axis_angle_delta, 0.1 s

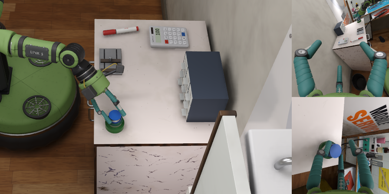R 445 -693 71, 60 -50 -63, 49 -40 78, 53. L 429 93 289, 34 -92 -18, -94 -34 -4, 102. Camera 382 -1560 1326, 10 59 -80, 99 -6 8

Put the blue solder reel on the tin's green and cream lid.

right position: 0.0 0.0 0.0; gripper: 6.1
left position: 0.0 0.0 0.0
